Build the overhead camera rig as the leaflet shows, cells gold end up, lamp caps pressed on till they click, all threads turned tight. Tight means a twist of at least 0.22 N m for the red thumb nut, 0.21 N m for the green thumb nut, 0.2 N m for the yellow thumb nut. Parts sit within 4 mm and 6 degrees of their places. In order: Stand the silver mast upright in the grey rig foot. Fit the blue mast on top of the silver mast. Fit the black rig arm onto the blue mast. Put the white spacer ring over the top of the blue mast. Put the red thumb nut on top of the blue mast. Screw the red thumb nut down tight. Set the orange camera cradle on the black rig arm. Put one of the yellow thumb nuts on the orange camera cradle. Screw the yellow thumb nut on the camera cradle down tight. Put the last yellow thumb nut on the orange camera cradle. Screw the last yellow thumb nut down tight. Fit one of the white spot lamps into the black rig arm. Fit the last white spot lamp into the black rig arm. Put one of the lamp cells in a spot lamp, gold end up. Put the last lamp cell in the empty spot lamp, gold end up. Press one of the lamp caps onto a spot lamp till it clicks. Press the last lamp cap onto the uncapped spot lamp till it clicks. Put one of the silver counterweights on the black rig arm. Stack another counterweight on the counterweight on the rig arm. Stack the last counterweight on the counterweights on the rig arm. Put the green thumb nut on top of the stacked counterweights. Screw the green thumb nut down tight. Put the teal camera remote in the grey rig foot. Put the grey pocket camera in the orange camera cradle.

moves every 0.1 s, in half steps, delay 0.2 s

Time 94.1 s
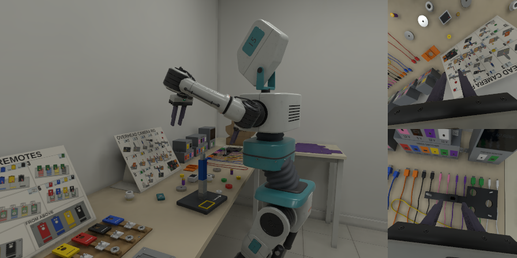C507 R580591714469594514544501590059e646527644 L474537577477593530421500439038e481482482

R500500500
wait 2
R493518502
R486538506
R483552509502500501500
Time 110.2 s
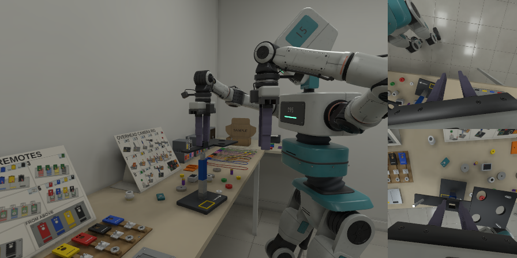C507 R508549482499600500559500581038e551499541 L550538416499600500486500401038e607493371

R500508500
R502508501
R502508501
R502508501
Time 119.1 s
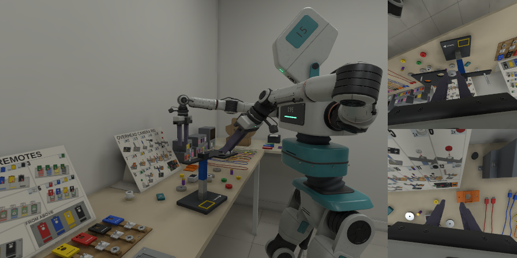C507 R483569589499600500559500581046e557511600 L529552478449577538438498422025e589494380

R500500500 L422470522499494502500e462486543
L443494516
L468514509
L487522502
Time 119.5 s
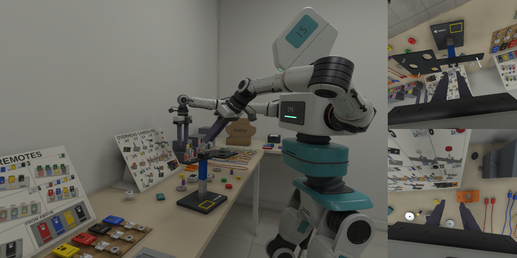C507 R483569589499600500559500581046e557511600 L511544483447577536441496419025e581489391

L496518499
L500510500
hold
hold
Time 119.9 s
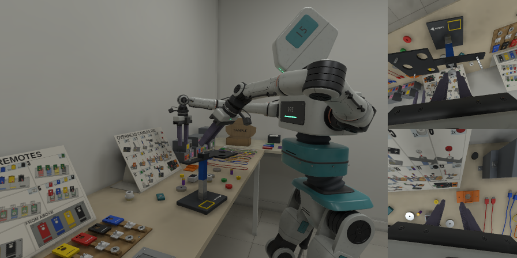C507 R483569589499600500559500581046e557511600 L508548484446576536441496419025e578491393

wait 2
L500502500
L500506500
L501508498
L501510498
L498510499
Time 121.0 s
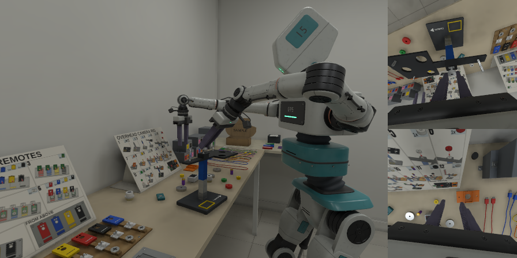C507 R483569589499600500559500581046e557511600 L508551483446576536441496419025e577492392

L500510500
L500512500
L501512498
L501508498
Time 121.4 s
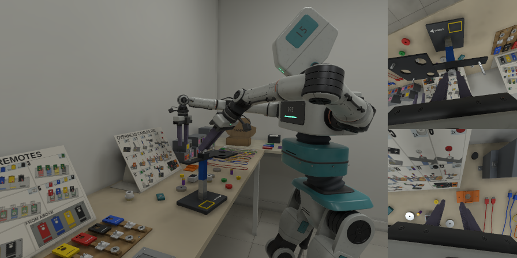C507 R483569589499600500559500581046e557511600 L508553483446576536441496419025e577493392

hold
L498504499
hold
L500504500
hold
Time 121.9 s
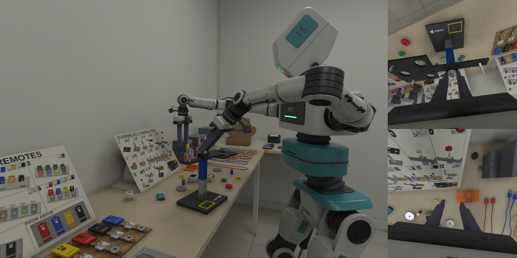C507 R483569589499600500559500581046e557511600 L508555483446576536441496419025e577494392

L500504500499500498511
hold
hold
L500502500500500500500
L507492496
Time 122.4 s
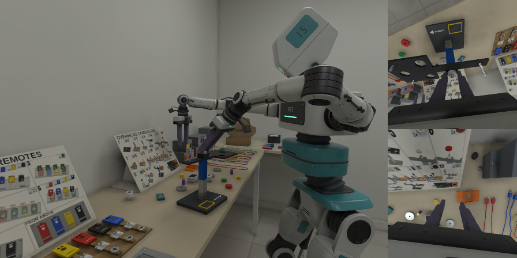C507 R483569589499600500559500581046e557511600 L508555483447577535441496419036e577494392

L518476489
L536468484500498500520
L560476483499494498500e531476480
L571492488499488498500
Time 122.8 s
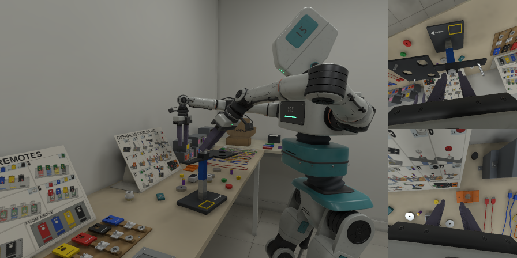C507 R483569589500600500559500581046e557511600 L511552482446577535441496419046e578493391

L575514494499484496500
L575532500498482493500
L574540504498482493500
L570546511497482495500
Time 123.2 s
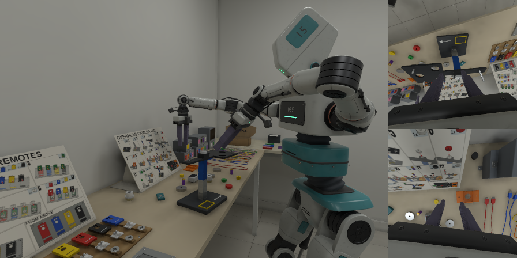C507 R483569589500600500559500581046e557511600 L527552479445578529449497414056e584489387

L566550518500480494500
L558552530500480494500e448494568
L548552542500482494500
L536552553500482494500
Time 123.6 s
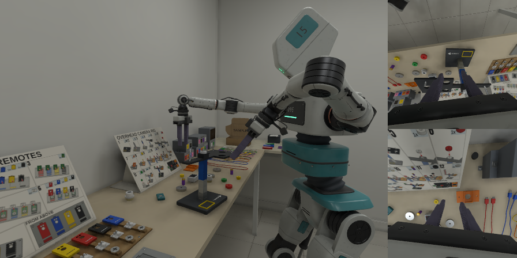C507 R483569589499600500559500581046e557511600 L542562482444581521462498407056e578489394

L524550559500482494500
L514548565500482494500
L504544570500480494500
L497542570502482494500
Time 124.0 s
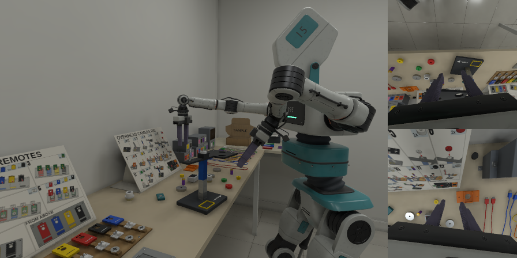C507 R483569589499600500559500581046e557511600 L549573494446583512475498403056e565490416

L495542572502482494500
L494544569502482494500
L494548567501484496500
L496552555501488496500
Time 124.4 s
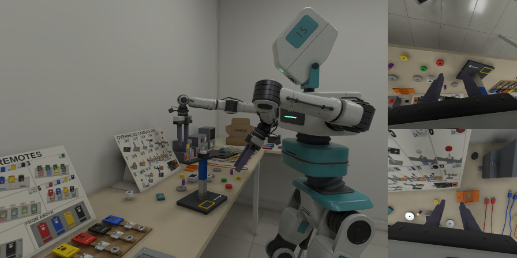C507 R483569589499600500559500581046e557511600 L548583510448585504490499400056e558498439

L496556541501492498500
L496550526
L499534510502500501500
L499518502
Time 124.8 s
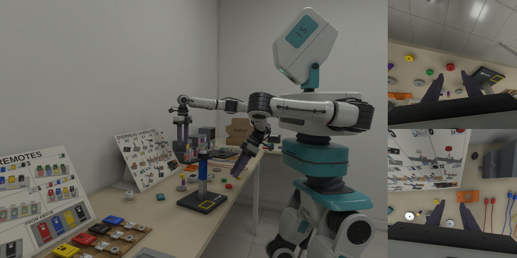C507 R483569589499600500559500581046e557511600 L548595521450587499499499400056e558507454

hold
hold
hold
hold
hold
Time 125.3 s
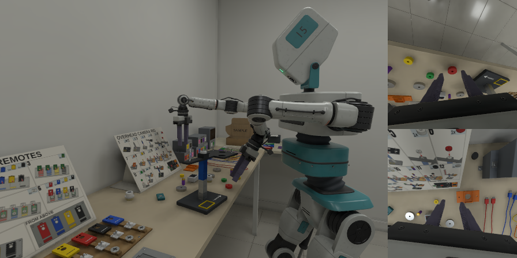C507 R483569589499600500559500581046e557511600 L547598522450587500499500400056e558510456

L490518499
L479536500
L477542499501500498500
L479536500501500498460
L485526500500500500460
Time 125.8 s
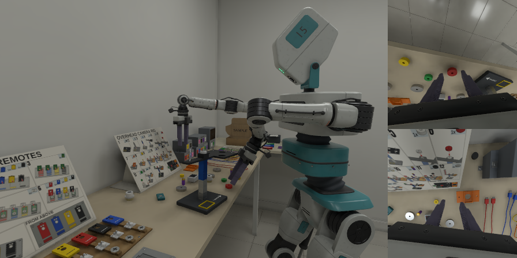C507 R483569589499600500559500581046e557511600 L544603522450587500499500400056e558512456

L494512500500500500460
L498504501
hold
L500500500500500500466
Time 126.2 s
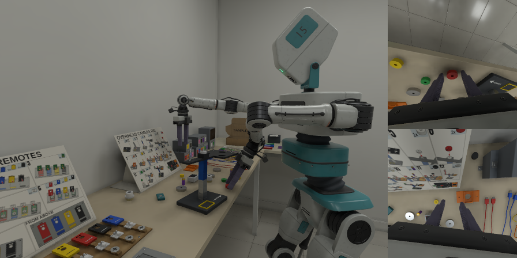C507 R483569589499600500559500581046e557511600 L542608521451587500499500400043e558516456

hold
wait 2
R508510509501510498540 L511480499
R515522519501524498540 L523458499
R520530525500540500540 L534442500
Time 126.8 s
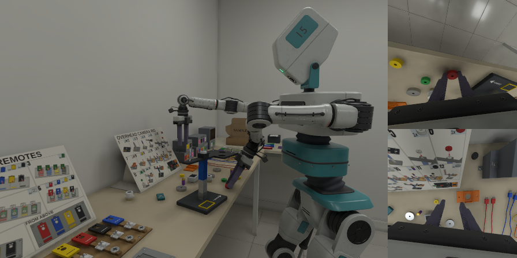C507 R483569589500600500560500580046e557511600 L542608521451587500499500400032e558516456

R521532527500552500540 L538432499
R521532527500558500526 L536428490499500502500
R521532527500560500500 L532430478500504500500
R522534525500562500500 L522436463498506499500
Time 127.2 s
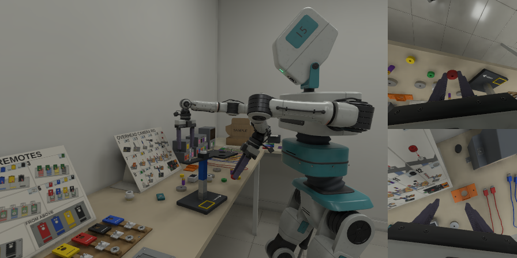C507 R488576595500600500583499556086e561514606 L549594521450587501499500400032e558509456

R522536525500562500500 L512440447498508499500
R522534525500560500500 L506446439498510501500
R520534525500560500500 L501452435498510499500
R518538522500560500500 L495454434498510499500
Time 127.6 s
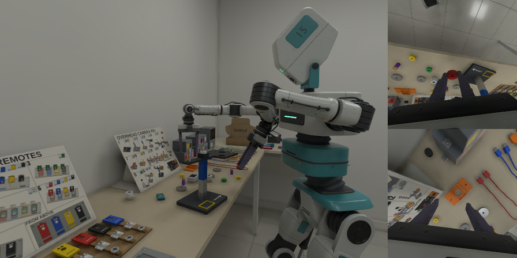C507 R493584600500600500599500513086e566518612 L554580512450587503493500400032e558499446

R517540520500558500500 L491456433498508499500
R514542517500546500500 L482454436498508501500
R511544512500532500500 L472452439498510501500
R506536506500516500500 L461450449498510499500
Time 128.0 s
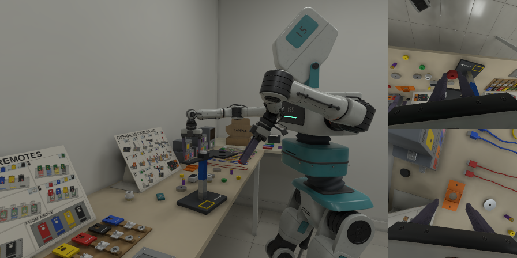C507 R497592605500600500595500469086e570521616 L552569497451587506486499401032e561492427

R501520502 L452450458498510499500
R499508502 L442452470498510501500
L436454476498510501500
L431458485499510502500
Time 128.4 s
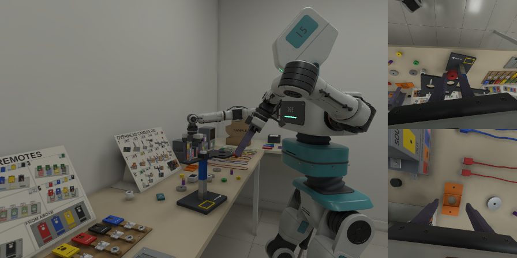C507 R498598606500600500591500459086e572524617 L543558487451587509478498403032e569489408

L427460492499510502500
L426462496499510502500
L425464498499510502500
L423470498499510502500
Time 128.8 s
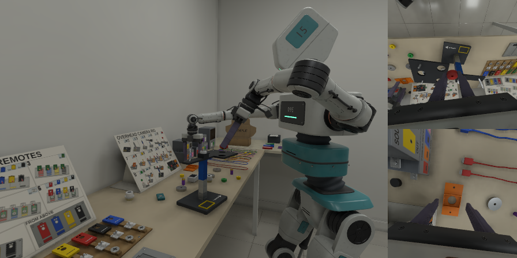C507 R498599606500600500591500459086e572524617 L527549484452587512470497405032e572489401

L426480496499508502500e492500512
L444500498499504502500
L467516498
L485520500
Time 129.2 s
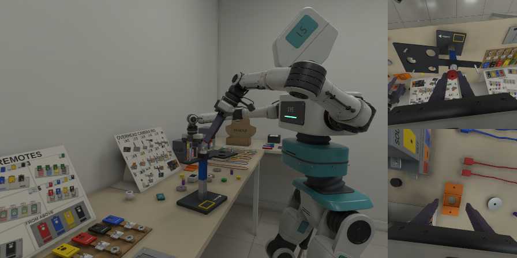C507 R498598606500600500591500459086e572524617 L511544483452587515464497407032e571490403

L496516501
L500510500
hold
hold
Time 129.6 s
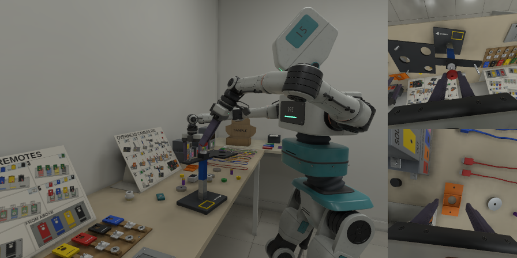C507 R498599606500600500591500459086e572524617 L508547483452586515464496407032e570492404

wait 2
L500502500
L500506500498500499500
L500508500
L500508500
L500510500
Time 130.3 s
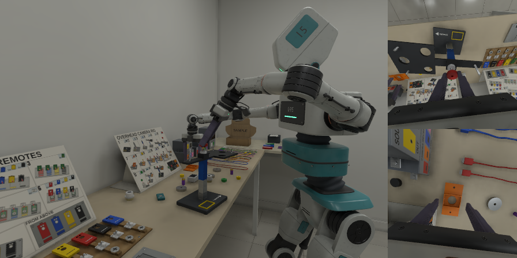C507 R498599606500600500591500459086e572524617 L508549483452586515464496407032e570492404

L500510500
L500510500
L500510500
L500508500
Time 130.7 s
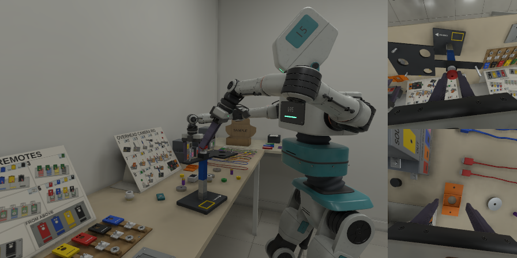C507 R498599606500600500591500459086e572524617 L508550483452586514464496407032e569493404

hold
hold
L500500500
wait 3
L500500500500500500515
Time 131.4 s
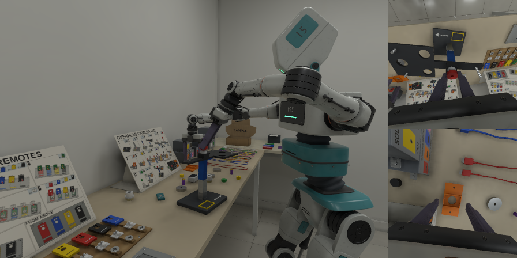C507 R498599606500600500591500459086e572524617 L508551483452586515464496407032e569493404

hold
hold
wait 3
L500502500499500498500
L498502501497500491500
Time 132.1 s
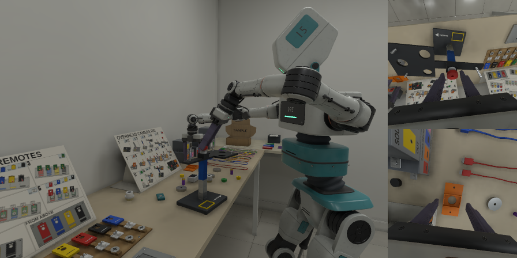C507 R498599606500600500591500459086e572524617 L508551483452586515464496407047e569493404

L498504501493500483500
L500504500487500473500
L502504499486500464500
L502502499486498462500
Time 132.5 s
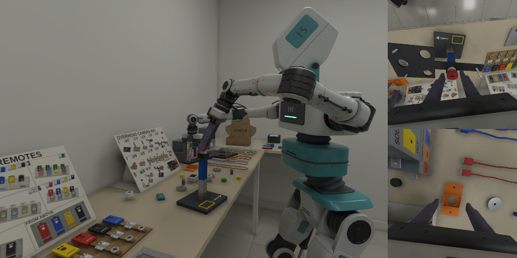C507 R498598606500600500591500459086e572524617 L508552483460591511464495407047e568493407

L502504501486498464500
L502504501487500469500
L502502499491500476500
L501500498494500486500
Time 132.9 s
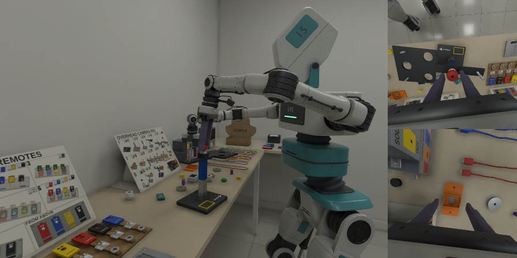C507 R498599606500600500591500459086e572524617 L509553483490600499463495407047e561493425

L500502500498500493500
hold
hold
hold
